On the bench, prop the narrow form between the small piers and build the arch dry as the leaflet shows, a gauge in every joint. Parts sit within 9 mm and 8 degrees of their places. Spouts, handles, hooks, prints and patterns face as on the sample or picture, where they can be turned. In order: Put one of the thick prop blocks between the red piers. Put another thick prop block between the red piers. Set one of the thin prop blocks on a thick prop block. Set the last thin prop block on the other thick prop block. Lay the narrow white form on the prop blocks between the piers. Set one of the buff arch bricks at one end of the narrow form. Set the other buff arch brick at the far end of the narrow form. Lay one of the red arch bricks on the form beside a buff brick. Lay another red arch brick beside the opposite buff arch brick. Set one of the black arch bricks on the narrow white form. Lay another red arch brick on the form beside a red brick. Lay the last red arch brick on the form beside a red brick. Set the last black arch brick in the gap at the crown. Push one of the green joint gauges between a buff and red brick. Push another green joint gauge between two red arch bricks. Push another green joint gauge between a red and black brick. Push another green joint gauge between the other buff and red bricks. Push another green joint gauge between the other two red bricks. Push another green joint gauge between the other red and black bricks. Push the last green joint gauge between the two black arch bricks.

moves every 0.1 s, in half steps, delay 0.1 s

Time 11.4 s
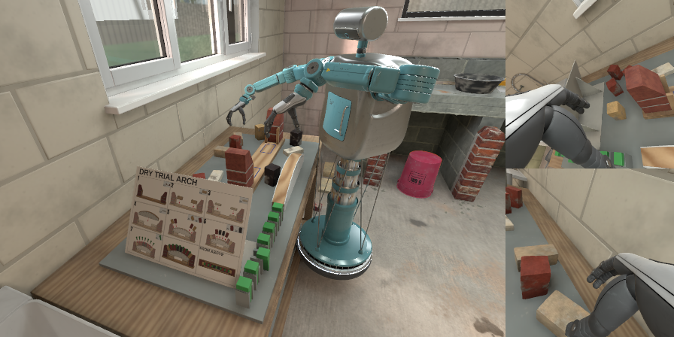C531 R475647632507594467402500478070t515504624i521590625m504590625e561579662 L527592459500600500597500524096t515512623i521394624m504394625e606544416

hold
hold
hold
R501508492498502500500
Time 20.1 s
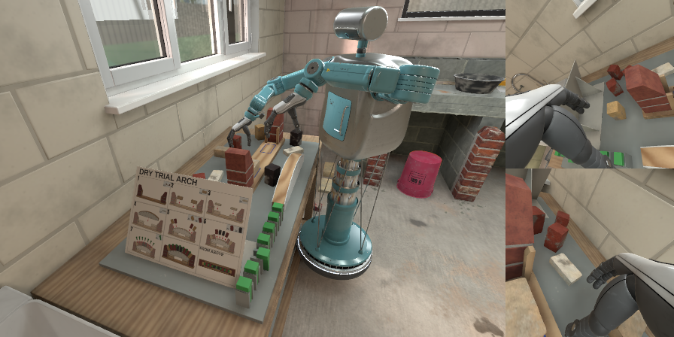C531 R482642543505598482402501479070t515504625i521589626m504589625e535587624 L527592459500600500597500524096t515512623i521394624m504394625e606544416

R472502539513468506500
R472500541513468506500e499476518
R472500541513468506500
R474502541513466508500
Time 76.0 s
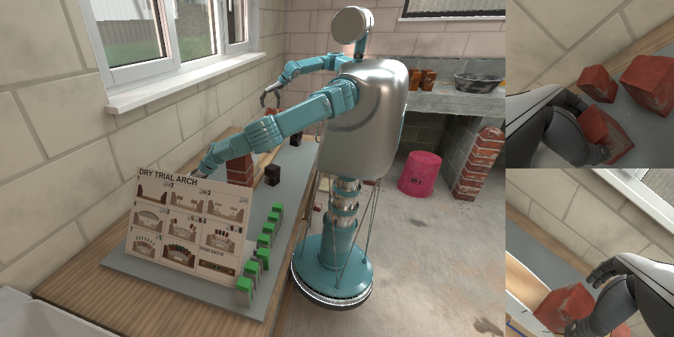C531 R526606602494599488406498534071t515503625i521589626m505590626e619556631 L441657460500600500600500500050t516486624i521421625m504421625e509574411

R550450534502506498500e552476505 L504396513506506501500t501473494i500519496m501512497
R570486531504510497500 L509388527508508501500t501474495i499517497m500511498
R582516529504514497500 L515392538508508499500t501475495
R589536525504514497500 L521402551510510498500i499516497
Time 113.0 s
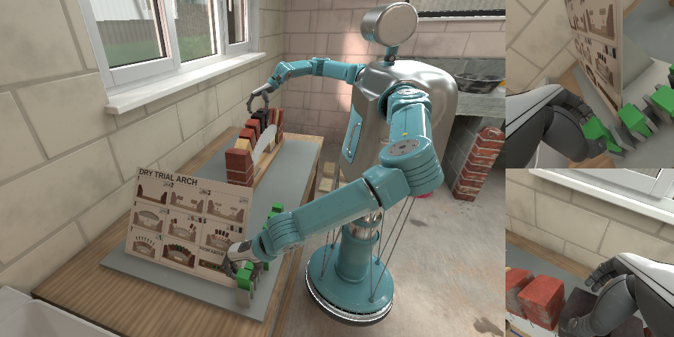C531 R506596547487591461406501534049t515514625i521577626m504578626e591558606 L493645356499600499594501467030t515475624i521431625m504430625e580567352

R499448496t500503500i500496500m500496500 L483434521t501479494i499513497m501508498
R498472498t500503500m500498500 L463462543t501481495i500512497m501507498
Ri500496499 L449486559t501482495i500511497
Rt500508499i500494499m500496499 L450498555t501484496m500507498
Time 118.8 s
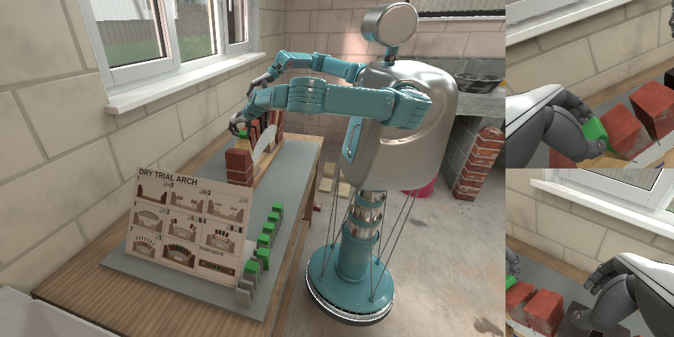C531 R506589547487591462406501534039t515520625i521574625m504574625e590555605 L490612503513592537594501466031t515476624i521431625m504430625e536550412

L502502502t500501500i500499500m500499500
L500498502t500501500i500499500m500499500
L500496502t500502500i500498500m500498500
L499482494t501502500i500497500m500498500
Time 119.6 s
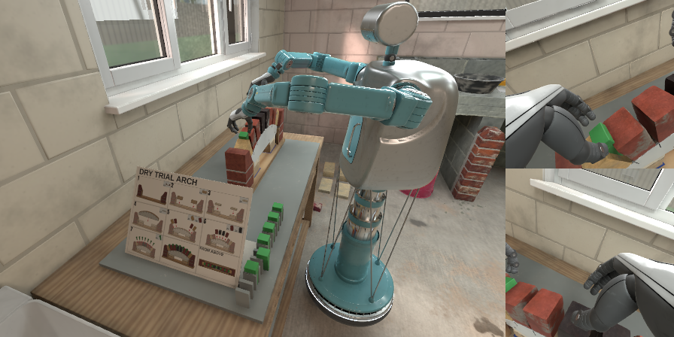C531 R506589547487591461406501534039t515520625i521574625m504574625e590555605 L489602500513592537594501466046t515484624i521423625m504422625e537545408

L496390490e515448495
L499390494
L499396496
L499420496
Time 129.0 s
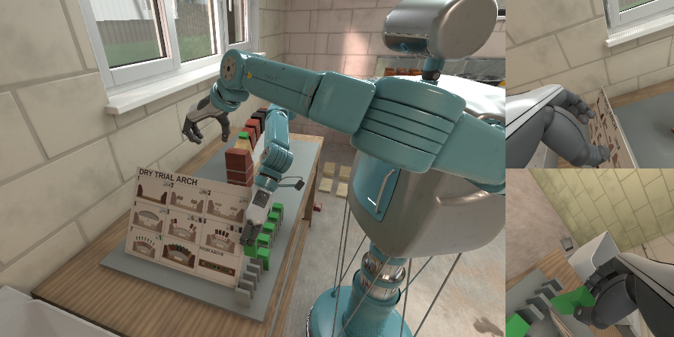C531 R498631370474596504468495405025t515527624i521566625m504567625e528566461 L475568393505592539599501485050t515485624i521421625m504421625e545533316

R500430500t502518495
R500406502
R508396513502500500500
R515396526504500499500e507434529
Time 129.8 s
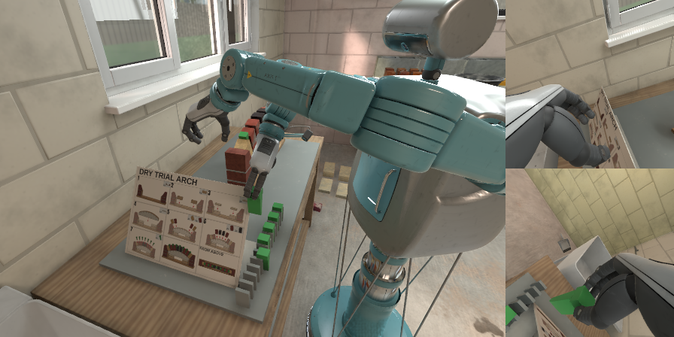C531 R504595381474596506468497405025t515527624i521566625m504567625e531543476 L475568393505592539599501485050t515485624i521421625m504421625e545533316

R544454590506500499500
R546462594506502499500
R547468598506502497500
R545472598506500497500e549484585
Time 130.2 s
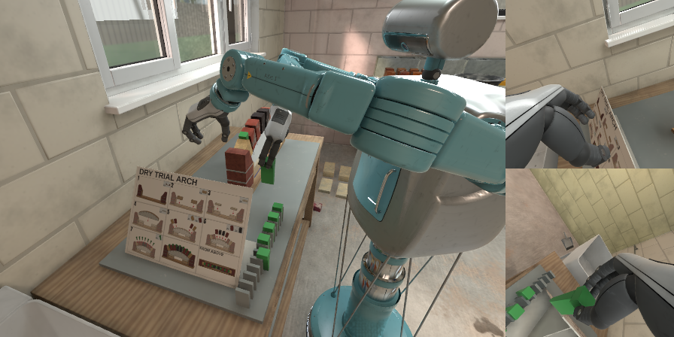C531 R514585401475596509467500406025t515527624i521566625m504567625e539539494 L475568393505592539599501485050t515485624i521421625m504421625e545533316

R539474601508500497500
R532472604508500497500
R522472606508500497500
R514472607508502497500
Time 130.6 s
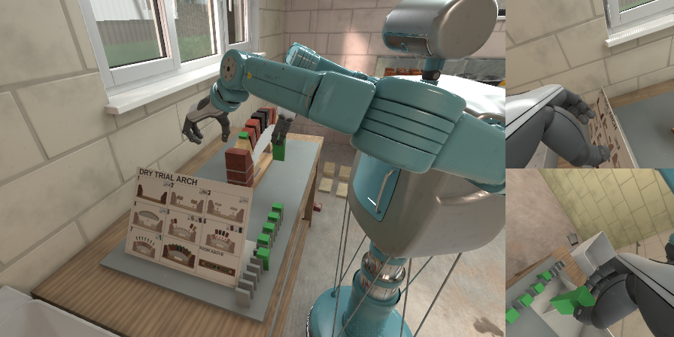C531 R522579423476596513468505406025t515527624i521566625m504567625e552539513 L475568393505592539599501485050t515485624i521421625m504421625e545533316

R504470607508502497500
R494470609508500497500
R482472609508500497500e561518547
R473472606508502497500e551516536
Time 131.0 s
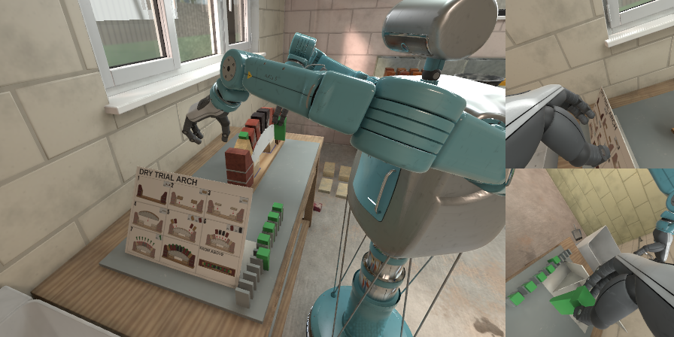C531 R522572446477596518468510406025t515527624i521566625m504567625e566543526 L475568393505592539599501485050t515485624i521421625m504421625e545533316

R464472601508502497500e537516526
R456472599506500497500e525510516
R450474598506500497500
R445478596508502497500
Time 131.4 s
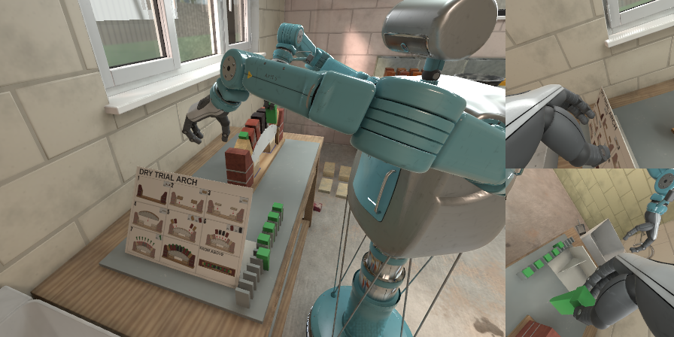C531 R515566468479595521468514406025t515527624i521566625m504567625e572546530 L475568393505592539599501485050t515485624i521421625m504421625e545533316

R443484597508502499500
R443492597506500499500
R448508598506500499500
R451524595508502499500
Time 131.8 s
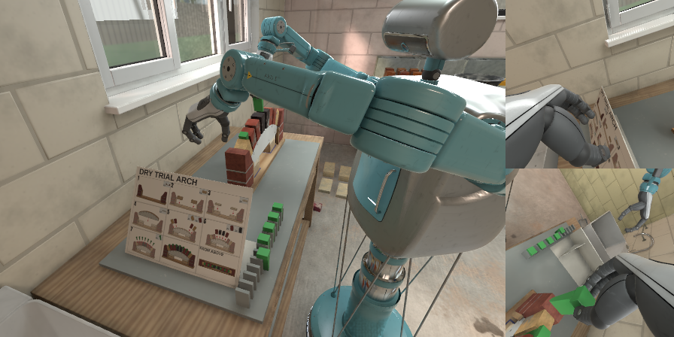C531 R503563489481595525468518407025t515527624i521566625m504567625e571547529 L475568393505592539599501485050t515485624i521421625m504421625e545533316

R460544590
R469564582506500499500e512518508
R481582568506500499500e516522511
R493586552e523526514
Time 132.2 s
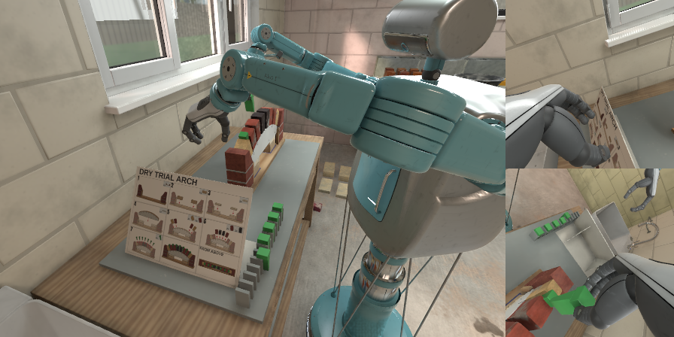C531 R496574508482594528468522408025t515527624i521566625m504567625e572551531 L475568393505592539599501485050t515485624i521421625m504421625e545533316

R500572535
R501550520502500502500
R501526508
hold
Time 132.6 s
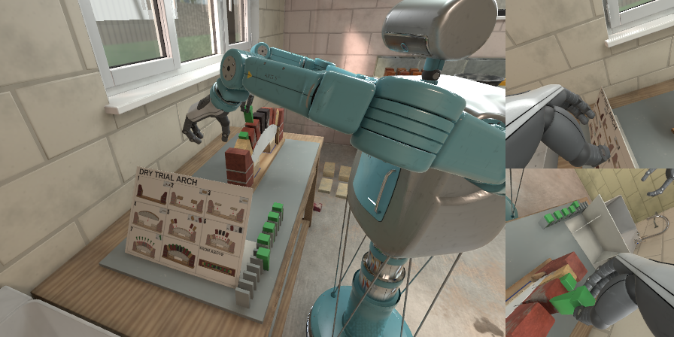C531 R495588514482594530468523408025t515527624i521566625m504567625e576555533 L475568393505592539599501485050t515485624i521421625m504421625e545533316

R500500498
hold
Ri499488496
hold
R500504502
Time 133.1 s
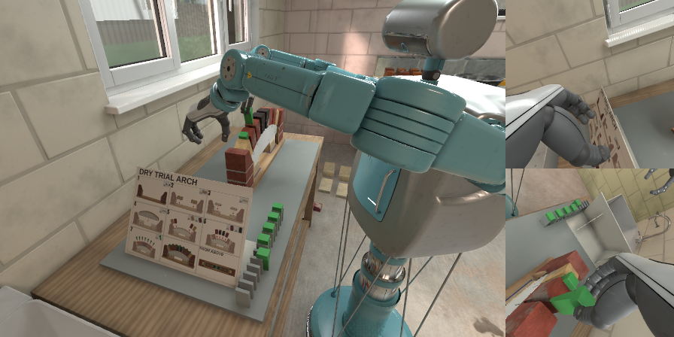C531 R495588514482594530468523408024t515527624i521566625m504567625e576555533 L475568393505592539599501485050t515485624i521421625m504421625e545533316

R499512504500500498500
R499524508t501519494i499487496m500493497
R502536510
R506538511
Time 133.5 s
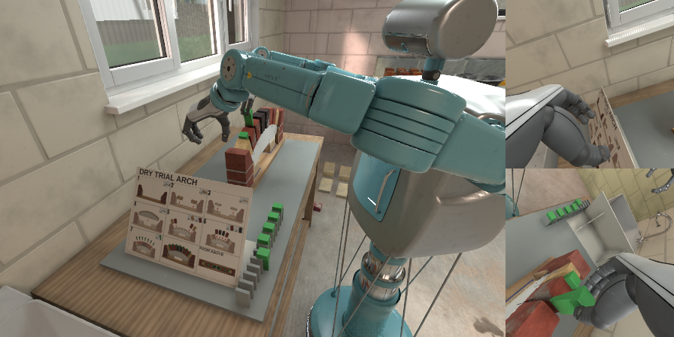C531 R495592515483594530468523408024t515527624i521566625m504566625e576556533 L475568393505592539599501485050t515485624i521421625m504421625e545533316

R506532511t502521494m501493498
R504528510t502522494i500486496
R502526510
R504526510
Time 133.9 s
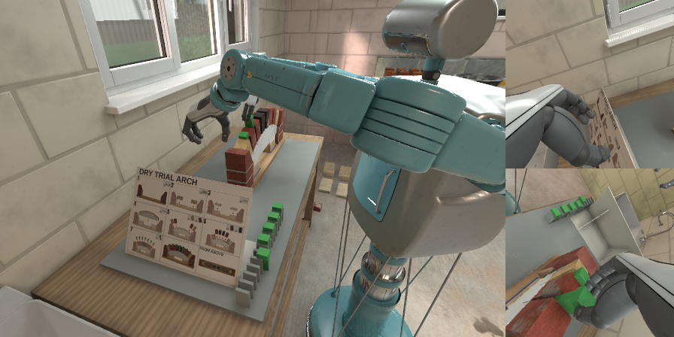C531 R496599517483594530468523408024t515527624i521566625m504567625e578558534 L475568393505592539599501485050t515485624i521421625m504421625e545533316

R504526511500500500500t501520494
R504526511t501519495i500487496
R504526511t501517495i500488496m500493498
R503518508t501509498i500494498m500497499
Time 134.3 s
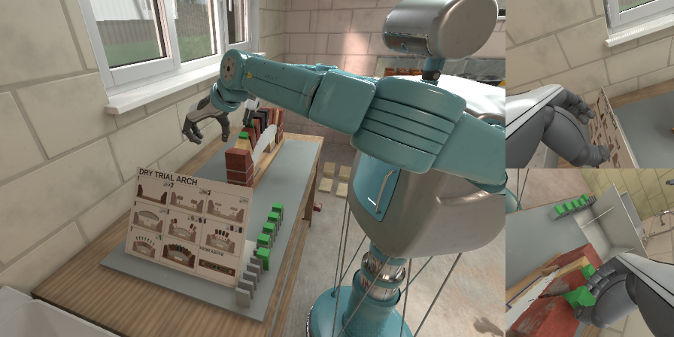C531 R497604519482594530468523408024t515527625i521566625m504567625e580559535 L475568393505592539599501485050t515485624i521421625m504421625e545533316

R503504504t500501500i499500500m500499500
Rt500499500i499501500m500501500
R500498502t500498500i500501500m500501500
R500492500t500498500i500501500m500502500
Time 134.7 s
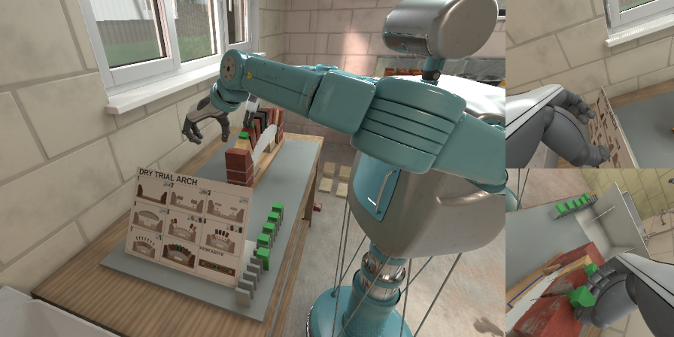C531 R497605520483594530468523408028t515526625i521569625m504569626e580559535 L475568393505592539599501485050t515485624i521421625m504421625e545533316

R497480496t500497500i500502500m500502500
R496464487t500492500i500508500m500508499
R495448472i500509500m500508499
R499450468498500500500i500506500m500505500
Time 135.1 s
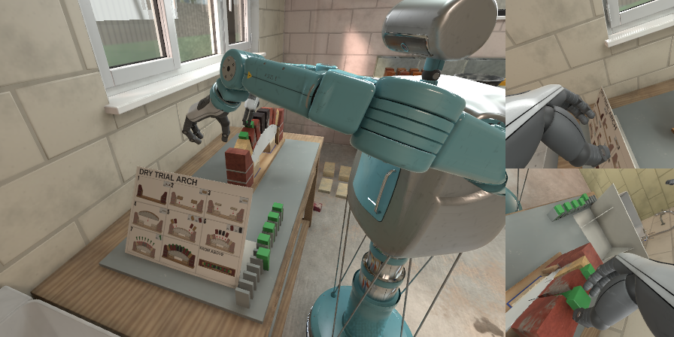C531 R496600518483594530468523408038t515521625i521574625m504574625e578558534 L475568393505592539599501485050t515485624i521421625m504421625e545533316

R499464470i500501500m500501500
R499478480
Rm500499500
R500498498i500499500
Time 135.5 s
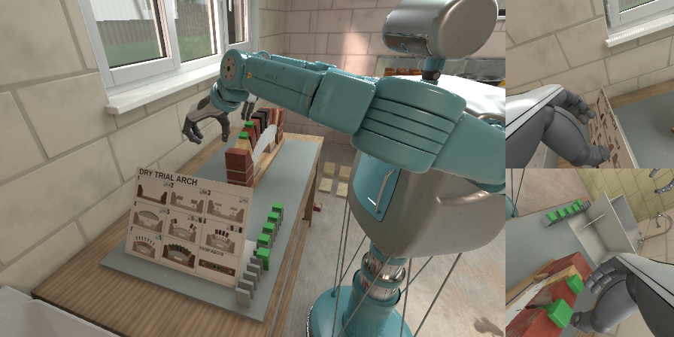C531 R496593512483594529468523408045t515517625i521577625m504577625e577557533 L475568393505592539599501485050t515485624i521421625m504421625e545533316

hold
hold
R503502481
R505504457
R506504430498500500500e495494497 Le500500500
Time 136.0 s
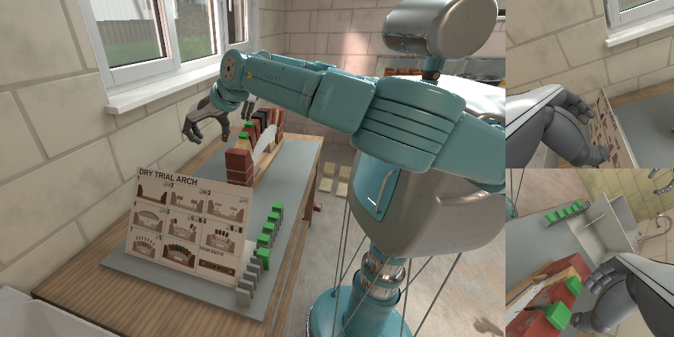C531 R496593509483594529468522408044t515517625i521576625m504576625e576557533 L475568393505592539599501485050t515485624i521421625m504421625e545533316

R509506407e489492494
R510506393496500503500e482492491
R510506389
R510506389496498503500
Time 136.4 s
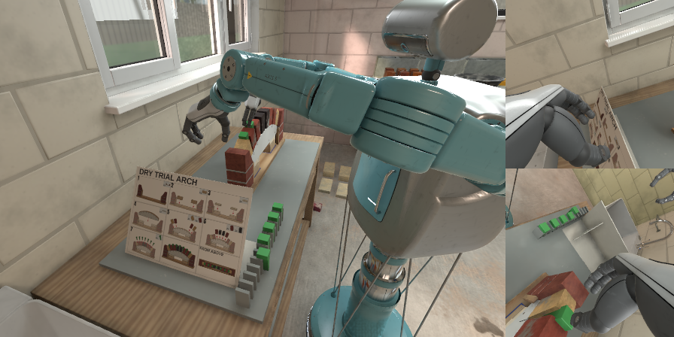C531 R498594489481594528468521408044t515517625i521576625m504576625e572555531 L475568393505592539599501485050t515485624i521421625m504421625e545533316

R510508389494498503500
R512508389494500501500
R512508389494500501500e450488470
R512508389494500503500e451484464
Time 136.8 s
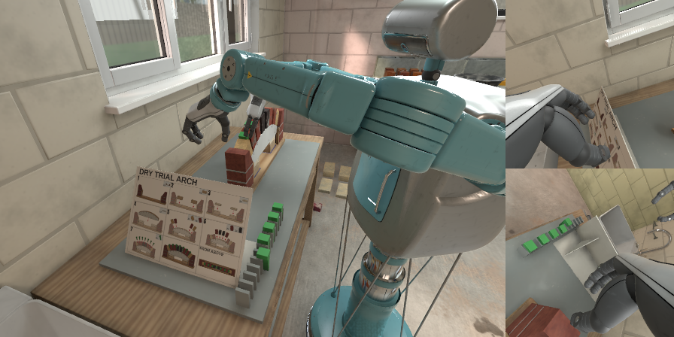C531 R500596465480595525468518407044t515517625i521576625m504576625e563553526 L475568393505592539599501485050t515485624i521421625m504421625e545533316

R512506389494500503500e446484458
R510506389494500503500e441490451
R510506389492500503500e442490445
R512508389492498503500e443490439
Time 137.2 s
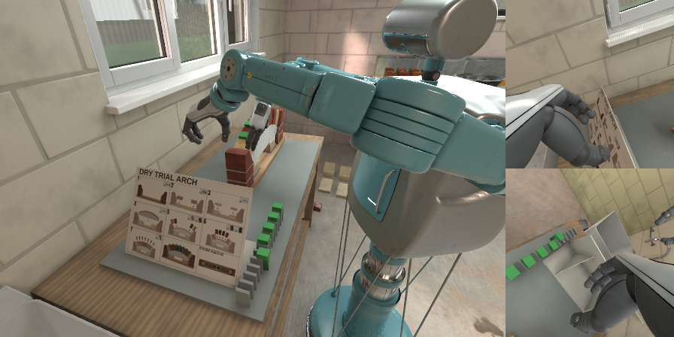C531 R502597441478595522467514407044t515517625i521576625m504576625e550550515 L475568393505592539599501485050t515485624i521421625m504421625e545533316

R512508390494500503500e444488430
R510508391494500503500
R510508389494500503500
R510516391494500503500
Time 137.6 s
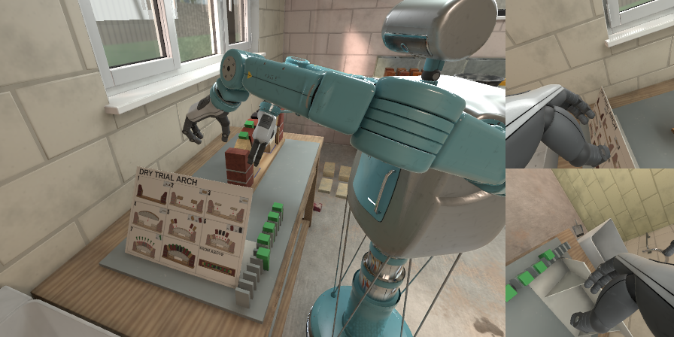C531 R505599417476595518467510406044t515517625i521576625m504576625e538549499 L475568393505592539599501485050t515485624i521421625m504421625e545533316

R511528395494500503500
R510548403494498503500e466524421
R507564412492498503500e473536425
R506580428494500503500e479550439
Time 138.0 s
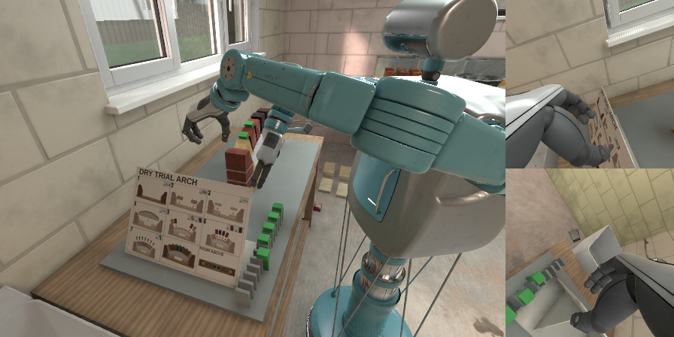C531 R507607394474596515467506406044t515517625i521576625m504576625e531554480 L475569393505592539599501485050t515485624i521421625m504421625e545533316

R505592444494500503500e487558447
R505604459496500503500e493570459
R503608471496500503500e499574470
R501610482496500503500e503574481
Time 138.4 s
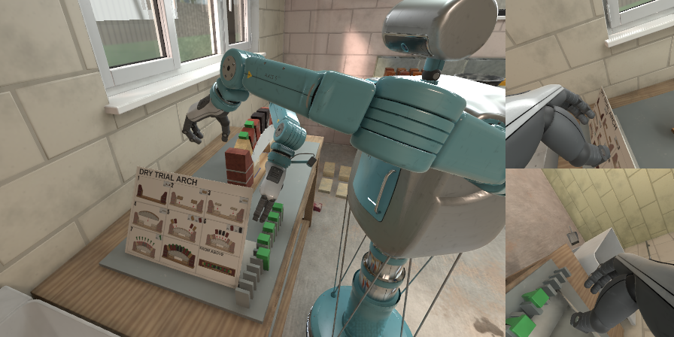C531 R508627382473596512467502406044t515517625i521576625m504576625e529567470 L475568393505592539599501485050t515485624i521421625m504421625e545533316

R500604490496500503500e508570487
R501582496
R500556498
R500528500
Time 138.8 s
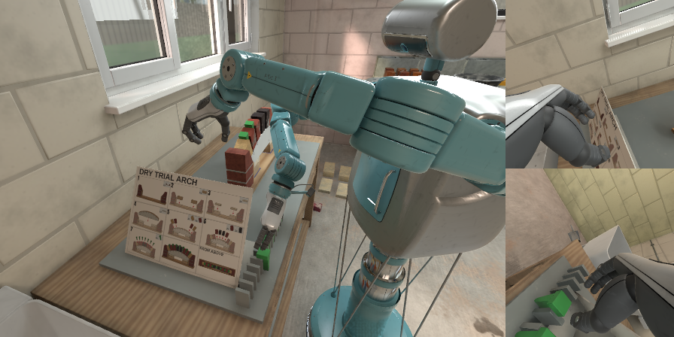C531 R508647380472595510467500406044t515517625i521576625m504576625e530579468 L475568393505592539599501485050t515485624i521421625m504421625e545533316

R500508502
hold
hold
R498520500498500500500
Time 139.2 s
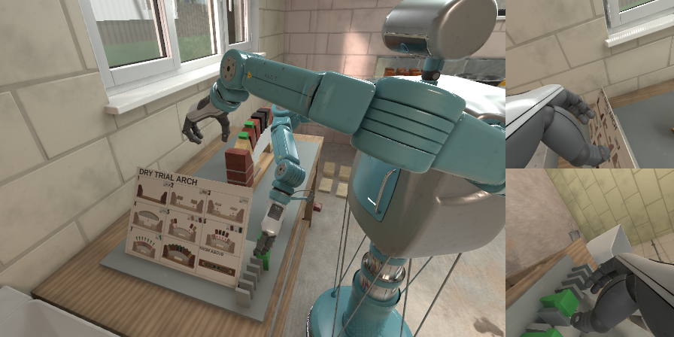C531 R508649380472595510467500406044t515517625i521576625m504576625e530580468 L475568393505592539599501485050t515485624i521421625m504421625e545533316

R498540500t501503500i500497500m500497500
R498548500t501509500i500491500m500492500
R498542500500500502500t500506500i500494500m500494500
R500526500t501511498i500494499m500497499
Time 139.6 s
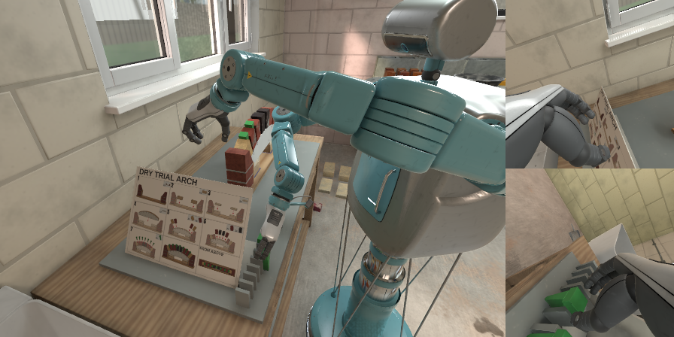C531 R507657380472595509467499406035t515522625i521571626m504572625e532587467 L475568393505592539599501485050t515485624i521421625m504421625e545533316

R502510500t500501500i500498500m500498500
Rt500501500i500495500m500496500
Rt500498500i500501500
Rm500496500
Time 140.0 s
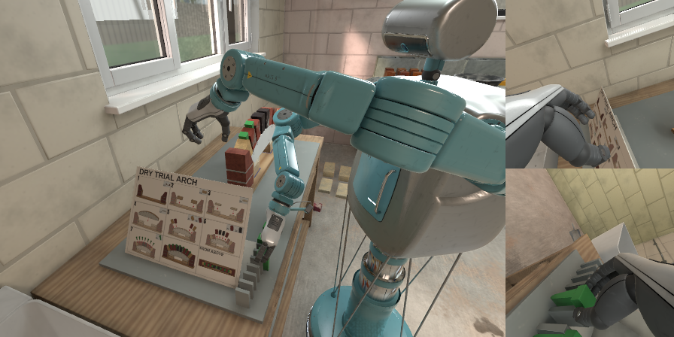C531 R508659380471595509467499406028t515524624i521568626m504568625e533588467 L475568393505592539599501485050t515485624i521421625m504421625e545533316

Rt501514497i500492498m500497499
Rt502528491i500482495m500493497
R500496500t504538484i499475491m500488495
R500482500t504535486i499477491
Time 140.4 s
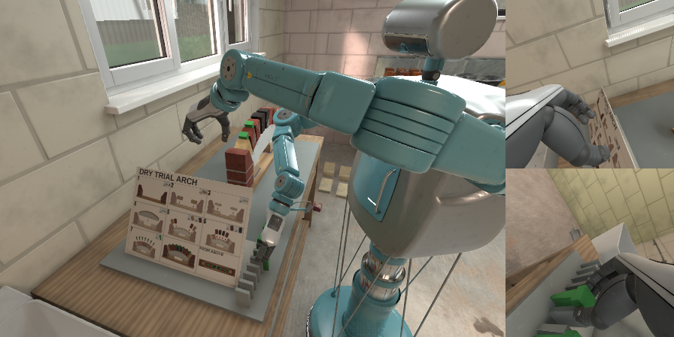C531 R508659380471595509467499406024t515527624i521566625m504567625e533587467 L475568393505592539599501485050t515485624i521421625m504421625e545533316

R500464500t504533487i499477492e491472506
R500440500t503530489i499479493m501489496e487456508
R500418500t503527490i499481494m501490496e486444511
R500408500t503524492i499484495m500492497e488440512
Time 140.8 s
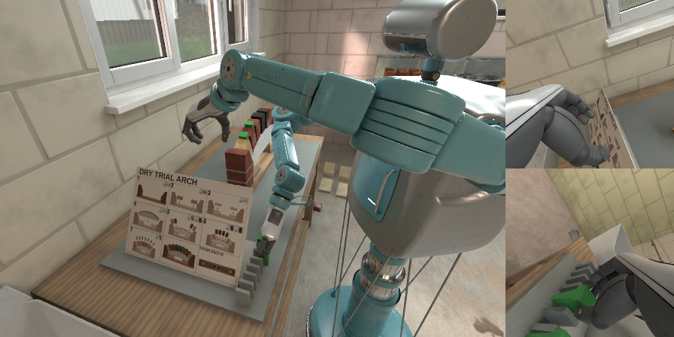C531 R508649380471595509467499406024t515527624i521566625m504566625e530579468 L475568393505592539599501485050t515485624i521421625m504421625e545533316

R500410502t502520494i500486496m500493498e490438512
R502430502t502518495i499488496m500494498
R500454502t502516496i499489497
R500476500t502515496i499490497m500495498
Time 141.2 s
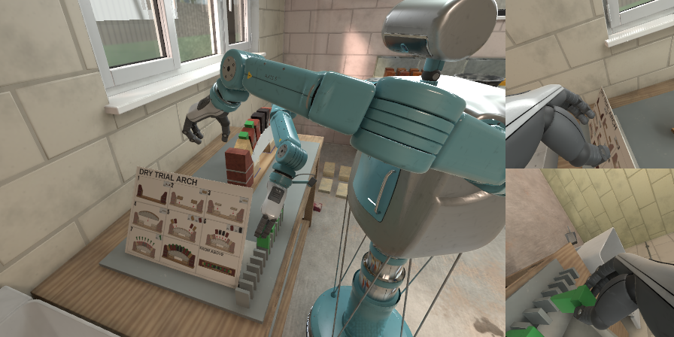C531 R508632381471595509467499406024t515527624i521566625m504567625e529569470 L475568393505592539599501485050t515485624i521421625m504421625e545533316

R500492500
Rt502517495i500489497
Rt502519494i500487496m500494498
Rt502521494i500486496
